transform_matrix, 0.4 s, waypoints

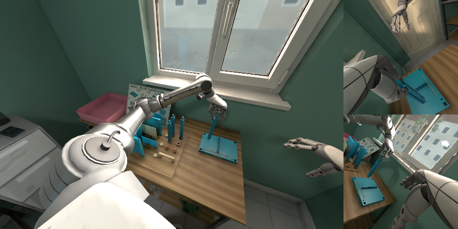R 644 -166 263, 23 35 -91, 50 75 42, 104, tips 9 -10 133, 25 112 135, 6 113 135, -11 113 131. L 666 200 255, 0 -3 -100, -33 94 -3, 5, tips 16 -36 134, 17 -66 135, 7 -48 68, -11 -47 60. Base. Head 42 39. Camera 120 57 703, 58 51 -64, 66 -75 0
right matrix: -0.832 0.504 0.233 0.644 0.555 0.753 0.353 -0.166 0.003 0.423 -0.906 0.263; gripper: 0.104; thumb: 0.009 -0.010 0.133; index: 0.025 0.112 0.135; middle: 0.006 0.113 0.135; ring: -0.011 0.113 0.131
left matrix: -0.943 -0.334 -0.001 0.666 -0.334 0.942 -0.030 0.200 0.011 -0.028 -1.000 0.255; gripper: 0.005; thumb: 0.016 -0.036 0.134; index: 0.017 -0.066 0.135; middle: 0.007 -0.048 0.068; ring: -0.011 -0.047 0.060
base: 0.000 0.000 0.000
head: 0.727 0.687

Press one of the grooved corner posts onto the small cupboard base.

right matrix: -0.832 0.504 0.233 0.644 0.555 0.753 0.354 -0.167 0.003 0.424 -0.906 0.263; middle: 0.007 0.113 0.135
left matrix: -0.942 -0.336 0.012 0.767 -0.336 0.941 -0.030 0.091 -0.001 -0.032 -0.999 0.238; gripper: 0.000; thumb: 0.017 -0.053 0.128; index: 0.019 -0.049 0.129; middle: 0.007 -0.048 0.067
